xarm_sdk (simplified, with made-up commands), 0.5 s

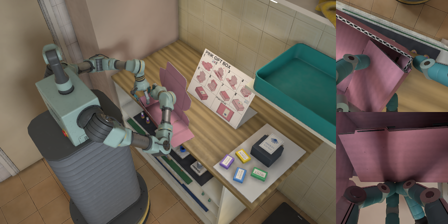R 531 83 889, 23 85 -48, -77 46 44, 0, tips 0 -2 144, 5 9 147, -9 6 147. L 457 93 852, -2 -14 -99, -77 63 -7, 64, tips 0 39 147, 36 -20 147, -34 -20 146. Base. Camera -184 -1024 2191, 38 53 -76, 77 -63 -5
right.set_servo_cartesian([530.9, 82.6, 888.7, 137.5, 49.3, -155.3])
right.set_gripper_position(0)
right.move_thumb(0.0, -1.7, 144.0)
right.move_index(4.6, 8.9, 147.2)
right.move_middle(-8.9, 6.0, 147.4)
left.set_servo_cartesian([457.2, 93.3, 852.3, -175.7, -6.9, -130.0])
left.set_gripper_position(383)
left.move_thumb(0.0, 39.4, 146.9)
left.move_index(35.7, -20.4, 147.4)
left.move_middle(-34.1, -19.7, 146.2)
base.move(0.0, 0.0, 0.0)

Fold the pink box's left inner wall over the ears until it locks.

right.set_servo_cartesian([531.9, 80.0, 884.0, 138.0, 49.0, -155.1])
right.set_gripper_position(166)
right.move_thumb(0.0, 16.5, 131.8)
right.move_index(-21.7, -12.3, 122.9)
right.move_middle(19.5, -11.2, 123.9)
left.set_servo_cartesian([456.3, 93.2, 851.3, -176.0, -6.7, -129.9])
left.set_gripper_position(371)
left.move_thumb(0.0, 38.4, 146.6)
left.move_index(34.0, -20.0, 146.4)
left.move_middle(-33.2, -19.3, 146.3)
